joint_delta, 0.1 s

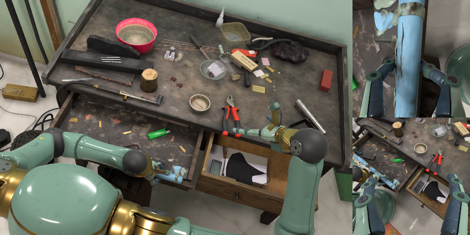R joints 42 81 23 106 112 -93 78, 378 -327 374, 59 49 -64, 64 -77 1, 83, tips 0 -50 96, 0 49 97. L joints 65 8 -83 111 -148 82 -89, 351 -139 31, 33 -39 -86, -94 0 -35, 15, tips 0 12 93, 0 -14 97. Torso joints 163. Camera -109 -190 979, 59 5 -81, 25 -96 13

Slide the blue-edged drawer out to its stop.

R499499501501499500500500 L485494475557468543544486t500476485i500540457
